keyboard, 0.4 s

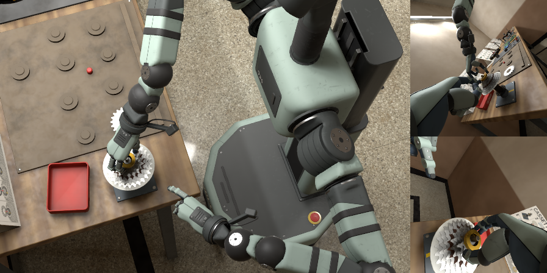R -167 1459 520, 1 100 1, -64 2 -77, 43, tips 13 12 104, 20 67 105, 6 67 105, -8 34 55. L -30 1455 399, -38 88 29, 70 48 -54, 0, tips 27 -65 79, 24 -93 102, 4 -34 54, -8 -32 49. Base. Camera 2453, 1 93 37, 100 -1 0

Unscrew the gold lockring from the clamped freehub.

R> s1 e43 x3 thumb 0 2 0 index 0 -3 0 middle 0 -2 0
